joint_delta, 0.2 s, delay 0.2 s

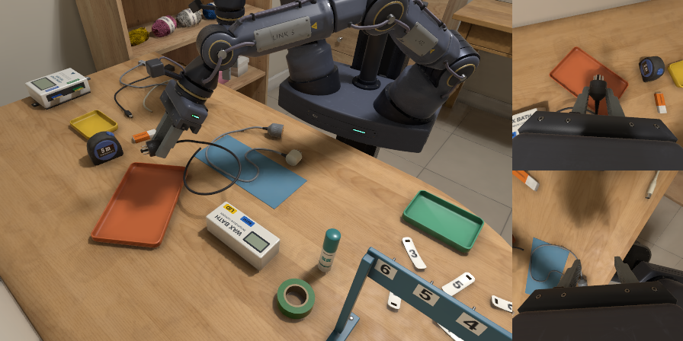R joints -3 0 -3 118 -24 64 -98, 337 -271 140, 1 -1 -100, -94 -33 0, 63. L joints -38 71 -1 42 -23 44 14, 658 -218 119, 50 -31 -81, -53 -85 0, 31. Torso joints 373. Camera 1033 230 558, -64 -38 -67, -53 85 2

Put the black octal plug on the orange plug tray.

R500500500499498501501500 L505568481481494446528469
